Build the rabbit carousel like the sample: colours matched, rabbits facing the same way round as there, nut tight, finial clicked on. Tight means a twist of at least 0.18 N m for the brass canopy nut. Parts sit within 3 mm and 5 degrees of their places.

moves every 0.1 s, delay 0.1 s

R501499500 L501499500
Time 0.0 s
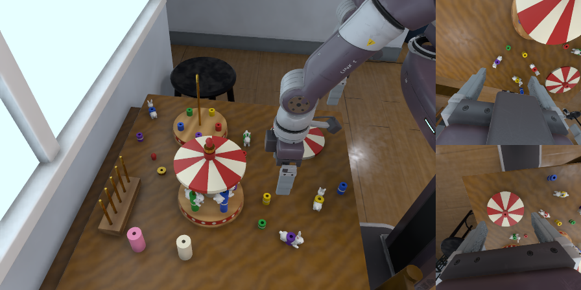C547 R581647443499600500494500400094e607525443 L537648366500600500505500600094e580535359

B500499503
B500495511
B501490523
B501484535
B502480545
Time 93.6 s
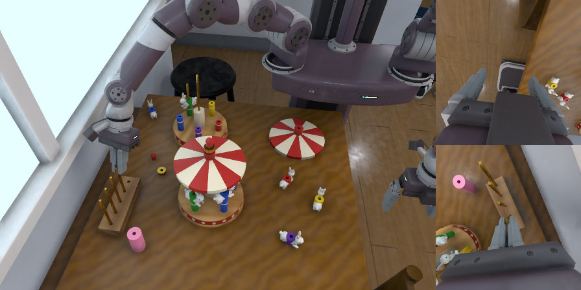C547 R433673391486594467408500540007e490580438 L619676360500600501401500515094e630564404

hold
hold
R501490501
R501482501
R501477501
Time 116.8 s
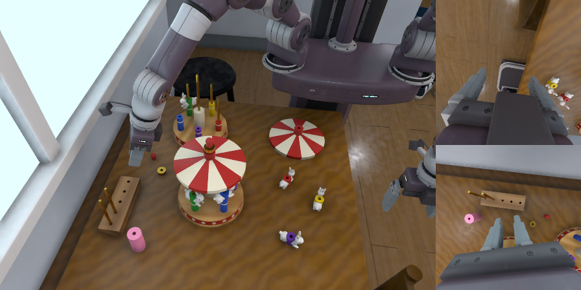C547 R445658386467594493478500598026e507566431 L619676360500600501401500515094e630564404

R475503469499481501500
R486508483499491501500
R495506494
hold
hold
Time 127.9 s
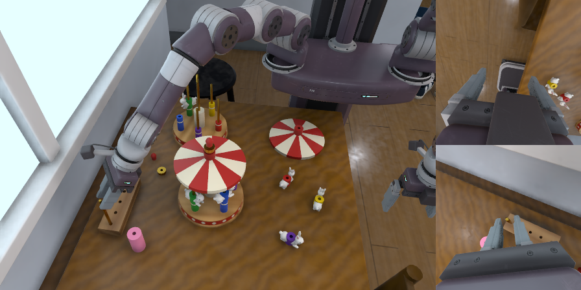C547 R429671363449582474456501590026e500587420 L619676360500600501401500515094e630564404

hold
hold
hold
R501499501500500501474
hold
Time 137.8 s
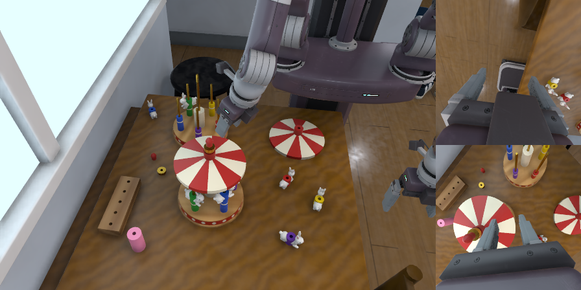C547 R509647402476595521568501573045e539545437 L619676360500600501401500515094e630564403

R545508446493494492500
R545508447493494492500
R544511448493494492500
R543516449493494492500
R539523453494495492500
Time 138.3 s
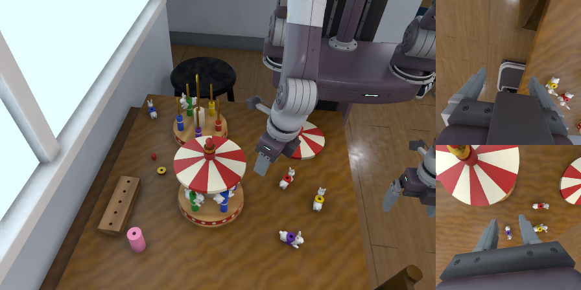C547 R532652374488599509560500580045e546553424 L619676360500600501401500515094e630564403

R533531460494495492500
R526540469495496493500
R519548479496497495500
R512548488497498497500
R506542494
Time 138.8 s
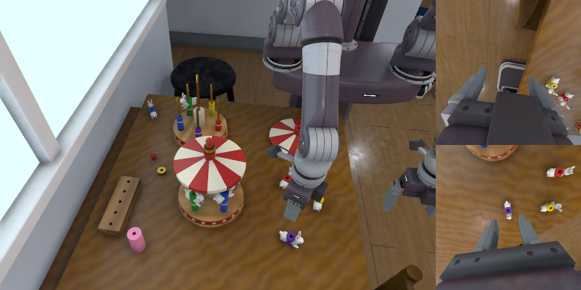C547 R548670355499600501554500584045e550569409 L619676360500600501401500515094e630564403

R502528498
R500513501
hold
hold
hold
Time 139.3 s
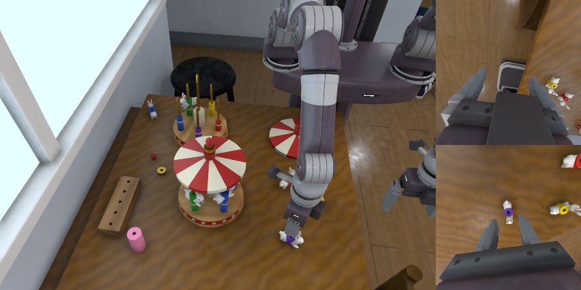C547 R549682353500600500553500585045e550578404 L619676360500600501401500515094e630564403

hold
hold
R500500501
hold
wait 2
R499510501
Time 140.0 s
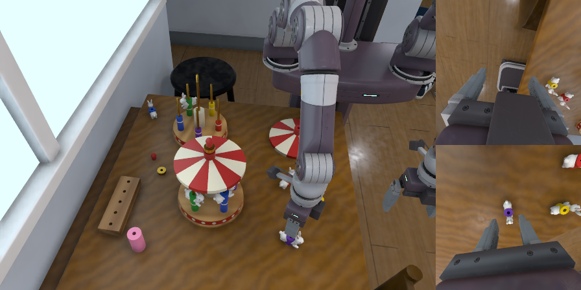C547 R549683353500600499553501585045e550578404 L619676360500600501401500515094e630564403

R499522501
R500532501
R500534501499501500500
R500529502
R500521502
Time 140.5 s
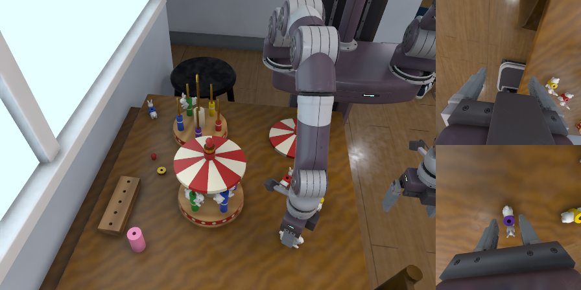C547 R549696353500600500554500584045e550586401 L619676360500600501401500515094e630564403

R500511501
hold
hold
R500499501500500500460
R500499501500500500460
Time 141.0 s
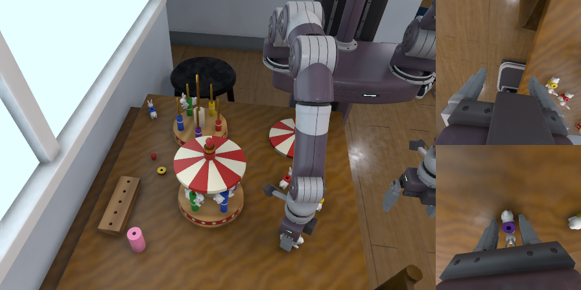C547 R549701353500600499554501584045e550591399 L619676360500600501401500515094e630564403

R500499501500500500466
hold
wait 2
R500483500
R500465500
R500449502
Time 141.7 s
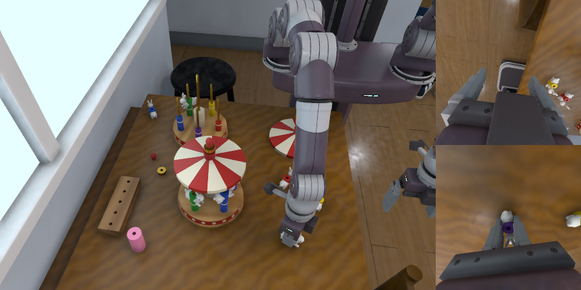C547 R549696353500600499554501584024e550589400 L619676360500600501401500515094e630564403

R499443505500499500500
R497443512500497500500
R493448521501495500500
R489455533501494500500
R486463543501493500500
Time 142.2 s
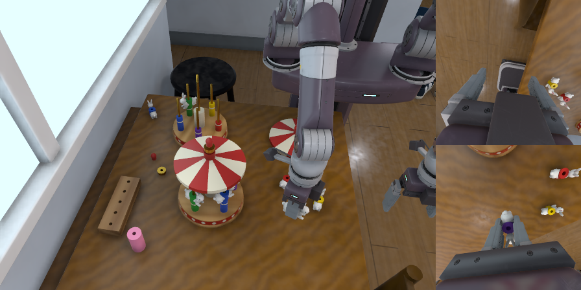C547 R547669359500600498550502587024e549568411 L619676360500600501401500515094e630564403

R483473553501492500500
R481481559502491500500
R478487562502491500500
R475490562501491501500
R471492561501491501500
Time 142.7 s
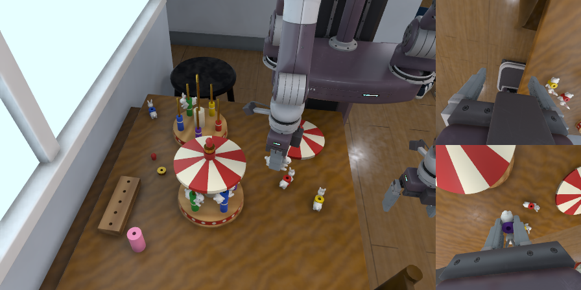C547 R537658388500600498536502593024e545549431 L619676360500600501401500515094e630564403

R467492559502490501500
R462492556502490500500
R459492553501491501500
R455493549501491501500
R452493546501491501500
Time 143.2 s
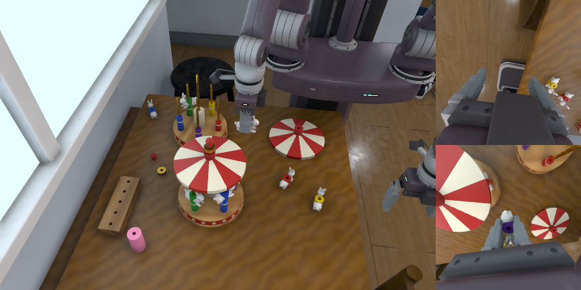C547 R518654416500600498520502598024e539541451 L619676360500600501401500515094e630564403

R449493543501491501500
R448493541501491502500
R449497539502492502500
R453503536502494501500
R467513526501497501500
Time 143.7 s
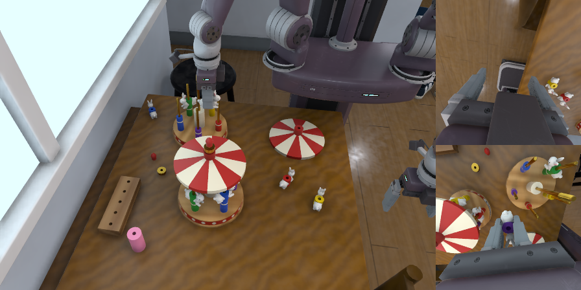C547 R491652437500600499505501600024e530541460 L619676360500600501401500515094e630564403

R482519515
R493514507
hold
hold
hold
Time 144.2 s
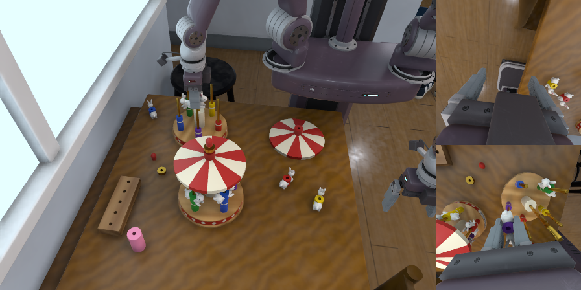C547 R484658442499600499503501600024e521545460 L619676360500600501401500515094e630564403

hold
hold
R501501500500499500500
R502503500
R502504501
R501504501
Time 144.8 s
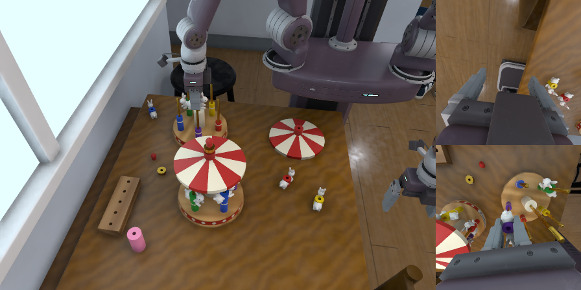C547 R484659442499600499502501600024e521545460 L619676360500600501401500515094e630564403

R500504501
R501504501
R501504501
R501503501
hold
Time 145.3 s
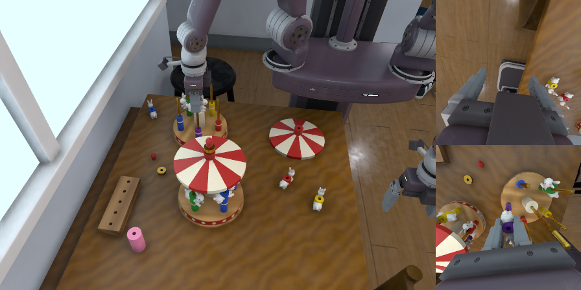C547 R484662442499600499502501600024e519546459 L619676360500600501401500515094e630564403

R501500501
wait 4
R501498500
R502498500
hold
hold
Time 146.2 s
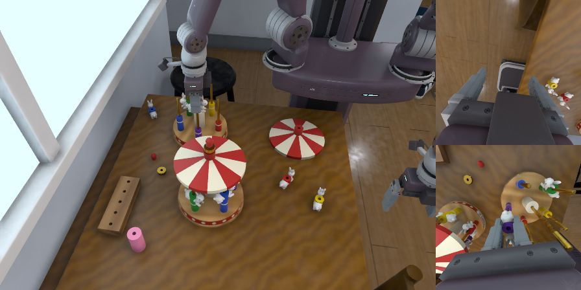C547 R484662442499600499502501600024e519547459 L619676360500600501401500515094e630564403

hold
R501512501
R501525501
R500533501
R500534501
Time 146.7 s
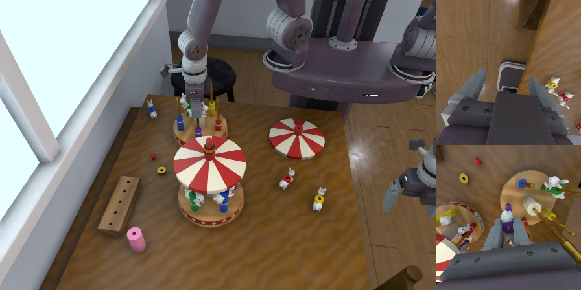C547 R484669442499600500502500600024e515550457 L619676360500600501401500515094e630564403

R501531501
R501524501
R501513501
hold
hold
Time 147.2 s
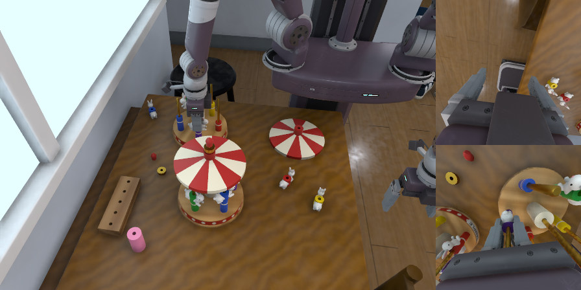C547 R484682442499600499502501600024e506559453 L619676360500600501401500515094e630564403

hold
R501499501500500500513
hold
hold
hold
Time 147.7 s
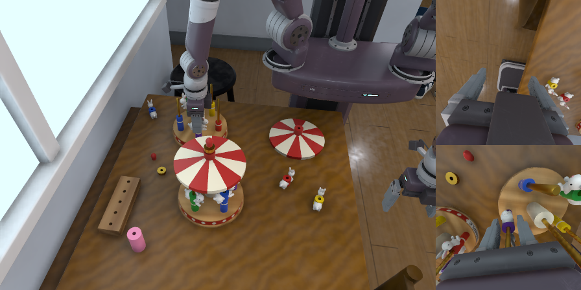C547 R484682442499600499502501600037e506559453 L619676360500600501401500515094e630564403

R500496501
R500482500
R501464500500501500500
R503447499500505501500
R507440497500510502500
R515446491501520503500
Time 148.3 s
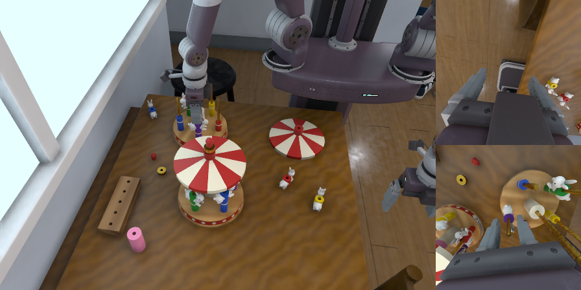C547 R484669442498600499505501600037e515550457 L619676360500600501401500515094e630564403

R524459485502530503508
R533476478502536504500
R539491474502539505500
R543503473503540504500
R543510473503540503500
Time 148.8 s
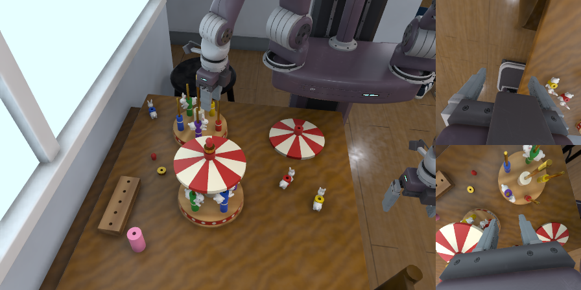C547 R497651433491599505555501584045e535540459 L619676360500600501401500515094e630564403

R543515473504541503500
R543517474505541502500
R543517475505540501500
R543517475504539501500
R541516476502537500500
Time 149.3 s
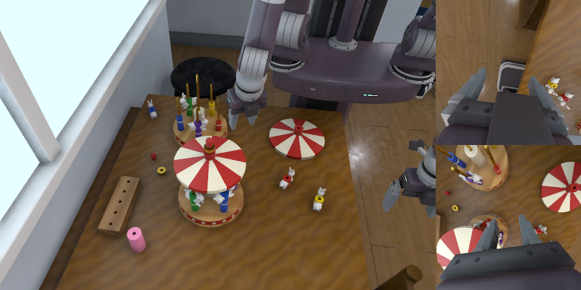C547 R519658418494598519597501526045e539545444 L619676360500600501401500515094e630564403

R540517476500536499500
R540520475500537498500
R541524474502539498500
R539530476504537497500
R534536479505532496500
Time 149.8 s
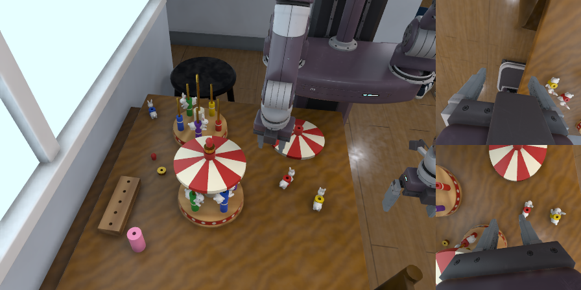C547 R540668405509597523592501460045e543554429 L619676361500600500401500515094e630564403

R523537487504521495500
R513532495503511495500
R505519500
hold
hold
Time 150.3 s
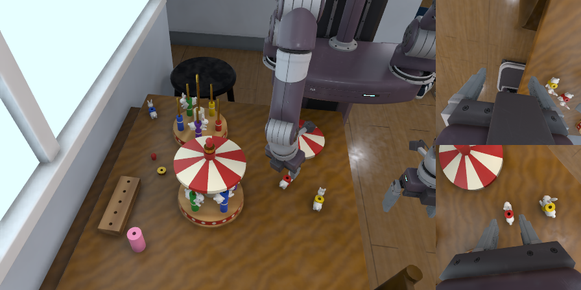C547 R551684399523594525574500433045e542568415 L619676360500600501401500515094e630564403

R501500500
hold
R501502501
R503513505
R507526508
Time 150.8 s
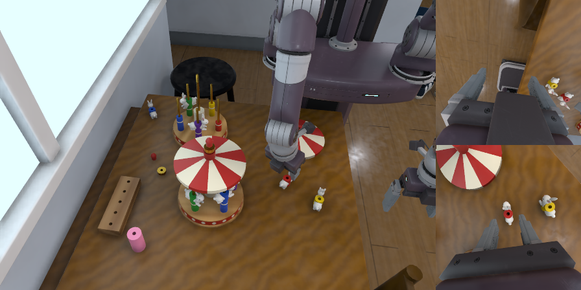C547 R551685399523594524574499433045e542569415 L619676360500600501401500515094e630564403

R508530509
R506526508
R503515505
hold
hold
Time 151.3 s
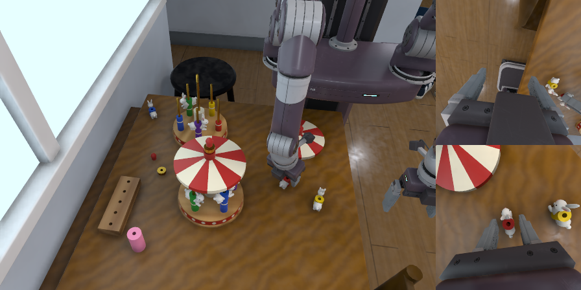C547 R554698402523594525574500433045e543578411 L619676360500600501401500515094e630564403

hold
R501499501500501500460
R501499501500501500460
R500499501500500500472
hold
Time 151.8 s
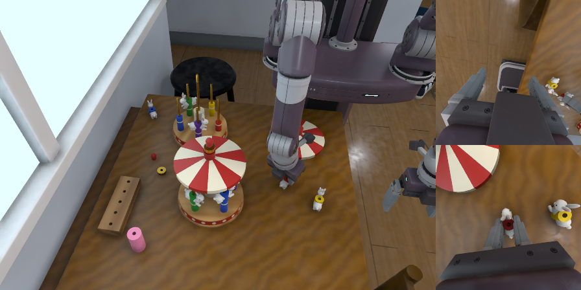C547 R554698402523594524573499432024e543578411 L619676360500600501401500515094e630564403

hold
hold
R495486505499499501500
R488472512497498503500
R476465523495496504500
R466465533495493505500
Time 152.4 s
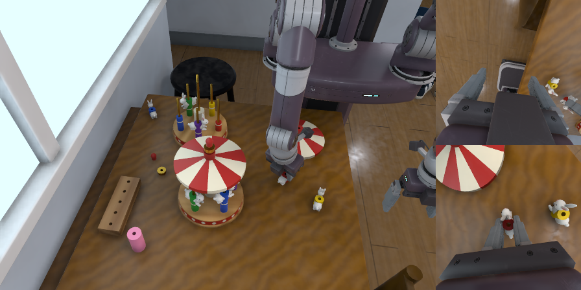C547 R552692404521595522574499433024e543572414 L619676360500600501401500515094e630564403

R461465538497491504500
R460465540499490502500
R460464540501490501500
R460464541501490502500
R460465541501490502500
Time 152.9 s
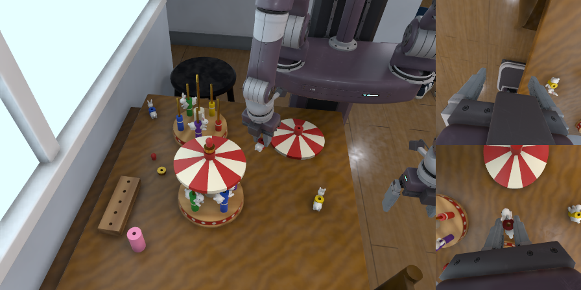C547 R532674423514597519583498445024e534554435 L619676360500600501401500515094e630564403

R460465541501489501500
R461465540501489501500
R462466540502490501500
R464471539507492499500
R468480536511494498500
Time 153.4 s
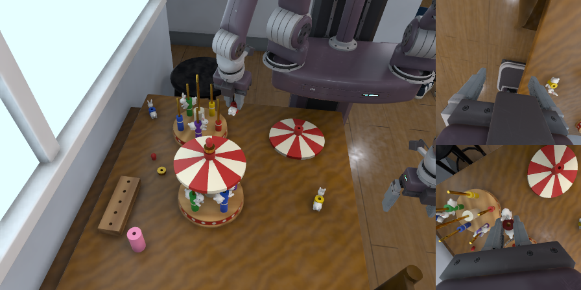C547 R512656443510597520592499461024e534542457 L619676361500600501401500515094e630564403

R478496525509496498500
R487509514505498499500
R495510507
hold
hold
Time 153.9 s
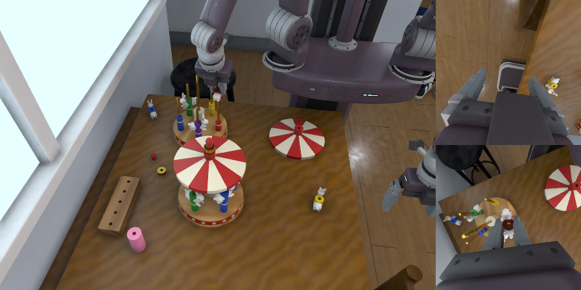C547 R501655454511594532594500467024e527544458 L619676360500600501401500515094e630564403

hold
hold
R500501501
R500503501
R501504501
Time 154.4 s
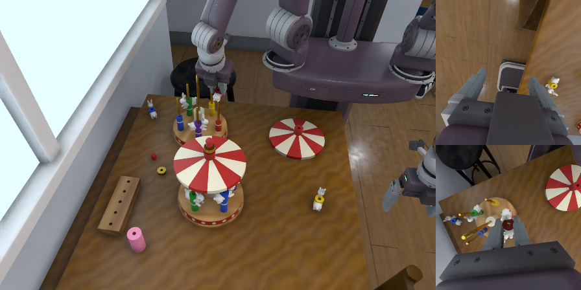C547 R501655455511594532594500467024e527544458 L619676360500600501401500515094e630564403

R501504501
R501504501
R500504501
R501504501
R501503501
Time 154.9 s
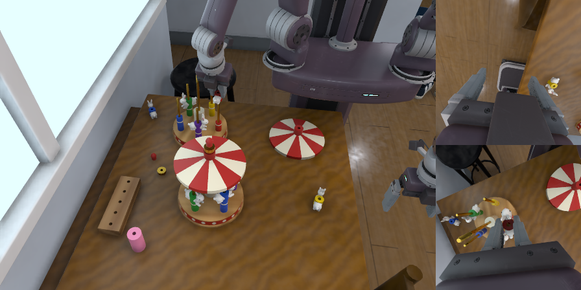C547 R501658455511594532594500467024e525545457 L619676360500600501401500515094e630564403

R501502501
hold
hold
hold
R501509500
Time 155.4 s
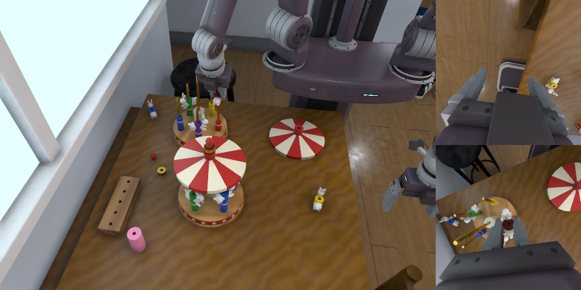C547 R501659455511594532594500467024e525546456 L619676360500600501401500515094e630564403

R501520500
R500527501
R500529501500500501500
R501530501
R501528500
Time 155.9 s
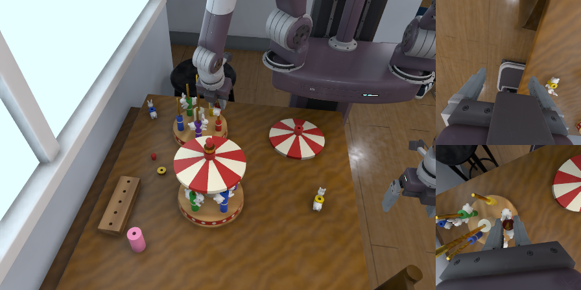C547 R501671454511594532594501466024e518552451 L619676360500600501401500515094e630564403

R500524500
R500519501
R501510501
hold
hold
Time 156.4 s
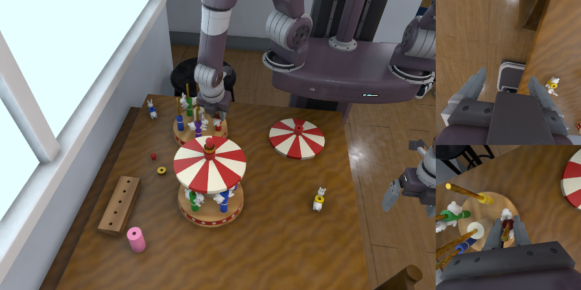C547 R501681455511594532594501466024e511561447 L619676360500600501401500515094e630564403

hold
R501499501500501500513
hold
R500499500500500500500
hold
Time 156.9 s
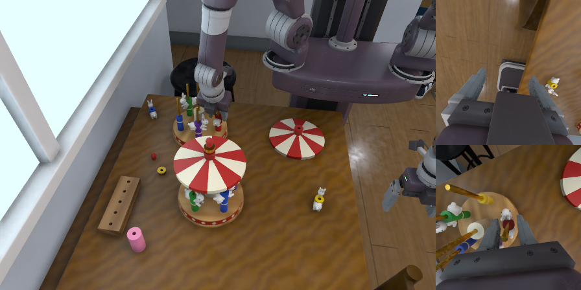C547 R501681455511594532594501466037e511561447 L619676360500600501401500515094e630564403

R500491498
R498476493
R496462489
R496454486
R502460485
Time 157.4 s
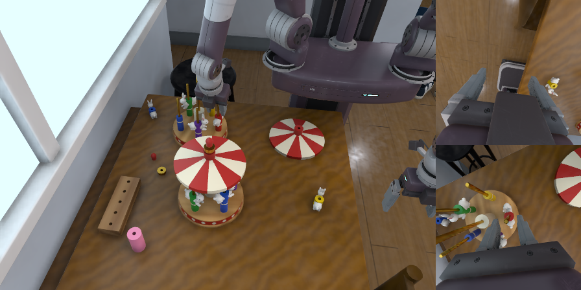C547 R499670451510594532594501466037e516555449 L619676360500600501401500515094e630564403

R512477484
R525495480
R540507472
R548512468500496500500
R548513468500488500500
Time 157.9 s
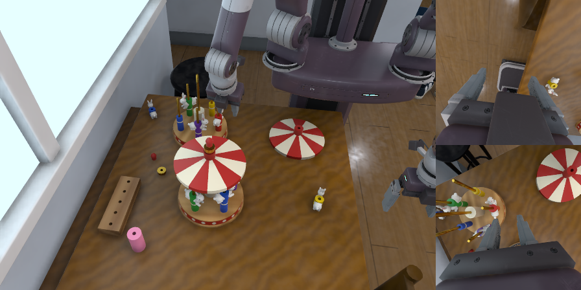C547 R511664439510594532594502467037e526549446 L619676360500600501401500515094e630564403

R541512472500478499500
R532510478500468498500
R524508483499463498508
R521507484499461499500
R521507483499460499500
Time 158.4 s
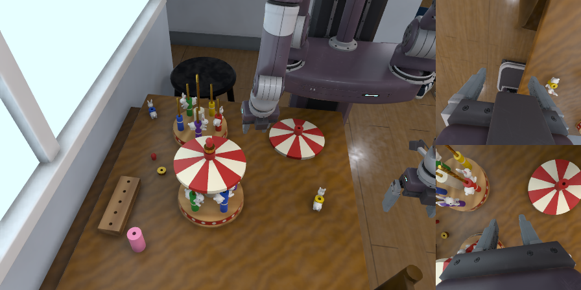C547 R529670426493594534599501516045e539552434 L619676360500600501401500515094e630564403

R521507482500460499500
R521507482500460499500
R521507482500461499500
R521507482499461499500
R521506482499461499500
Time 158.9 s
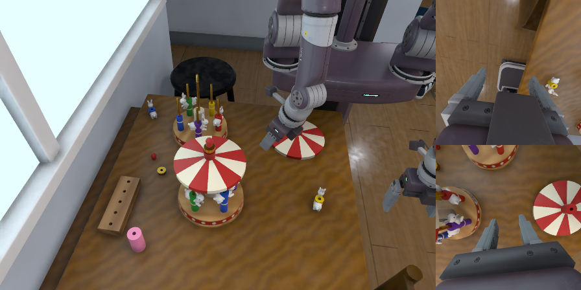C547 R540673416472594521562500578045e553555429 L619676360500600501401500515094e630564403

R522506482500461499500
R522506481500461500500
R523507480499461500500
R523507481499460499500
R524506481500460499500
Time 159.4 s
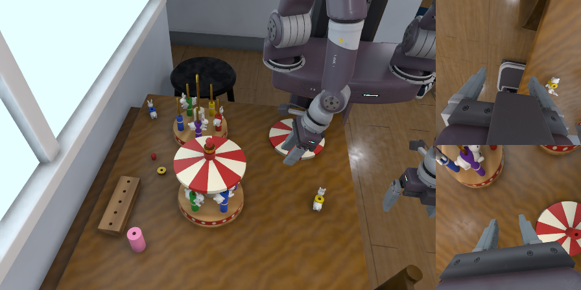C547 R552677405465594498495501600045e565558429 L619676360500600501401500515094e630564403

R524506482500461499500
R524506481500461499500
R525506481499461499500
R526507482499462499500
R527507481499462500500
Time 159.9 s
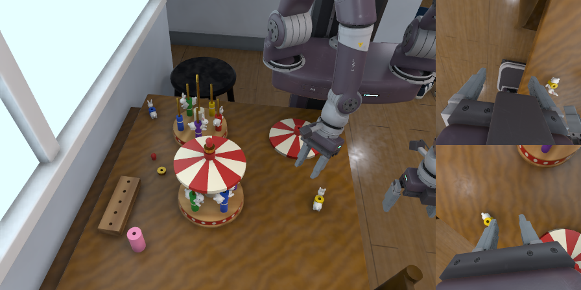C547 R565681395476594475430500571045e570561431 L619676360500600501401500515094e630564403

R526509481500468500500
R521513482500479499500
R513513487499489499500
R506506494499496499500
R501500499
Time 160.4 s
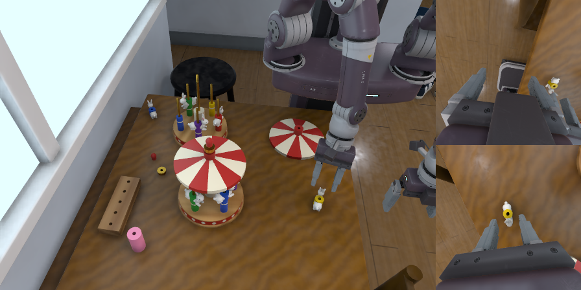C547 R576687386487594467407500536045e573568428 L619676360500600501401500515094e630564403

hold
hold
hold
hold
R499499500
R498499500
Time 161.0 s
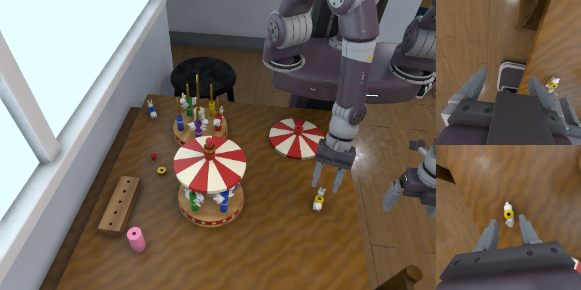C547 R576687386488594467407501536045e572569428 L619676360500600501401500515094e630564403

hold
hold
hold
R498514497
R497527492
R496531491
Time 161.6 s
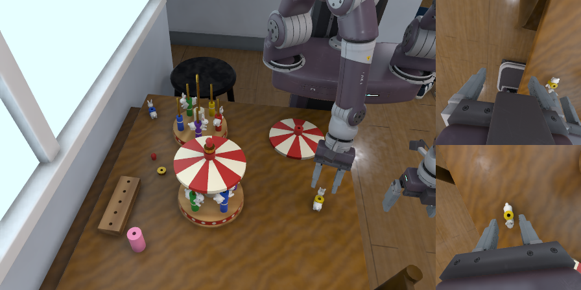C547 R575689385488594467407501537045e572571427 L619676361500600501401500515094e630564403

R497526493
R498515497
hold
hold
R500499501500499500500
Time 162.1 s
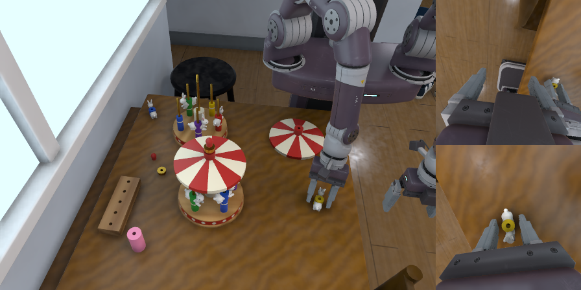C547 R574700382488594467407501537045e572581424 L619676360500600501401500515094e630564403

hold
R499500501500500500460
R500500501500500500460
R500499501500500500462
R500499501
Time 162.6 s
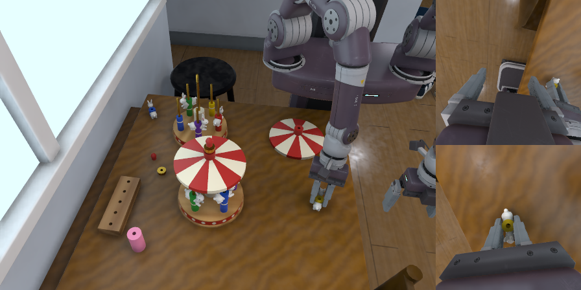C547 R574700382488594467407501536024e572581424 L619676360500600501401500515094e630564403

hold
hold
R491486506500504500500
R482473512500510500500
R470471519500522500500
R462476524500534500500
